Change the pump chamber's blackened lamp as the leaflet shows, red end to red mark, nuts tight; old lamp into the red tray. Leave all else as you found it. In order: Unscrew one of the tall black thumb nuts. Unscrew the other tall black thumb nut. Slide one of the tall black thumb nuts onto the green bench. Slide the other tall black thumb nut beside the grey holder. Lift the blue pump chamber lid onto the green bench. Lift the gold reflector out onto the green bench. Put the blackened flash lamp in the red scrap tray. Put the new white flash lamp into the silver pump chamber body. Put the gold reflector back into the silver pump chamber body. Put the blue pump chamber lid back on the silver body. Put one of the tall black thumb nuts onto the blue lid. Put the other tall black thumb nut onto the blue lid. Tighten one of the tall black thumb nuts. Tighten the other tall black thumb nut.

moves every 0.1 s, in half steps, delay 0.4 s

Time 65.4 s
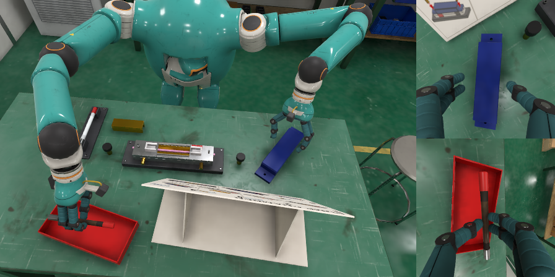C554 R427668303496594466489466407007t500487645i512512646m488511647e404621393 L569672371492594466421515560073t500546645i512455647m488455647e620612449

R494552500
R494570500
R497566500
R500550500
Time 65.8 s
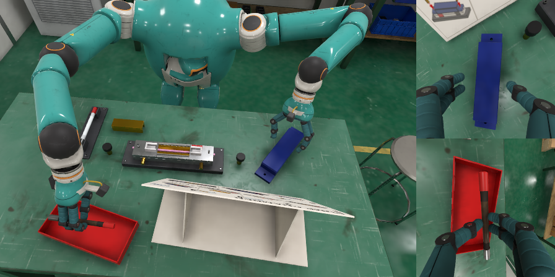C554 R428669303496594466489465407007t500487645i512512646m488511647e404622393 L569672371492594466421515560073t500546645i512455647m488455647e620612449

R501530501m500493498
R501516501t500505498i500497499m500497499
Rt500499500i500501500m500500499
Rt500498500i500502500m500501500
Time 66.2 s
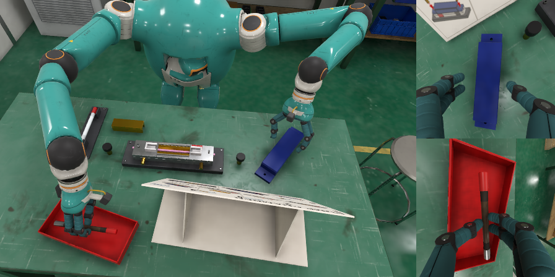C554 R427682303496594466489466407007t500487645i512512646m488511647e402628393 L569672371492594466421515560073t500546645i512455647m488455647e620612449

Rt500497500i500503500m500502500
Rt500496500i500503500m500503500
hold
Ri500501500
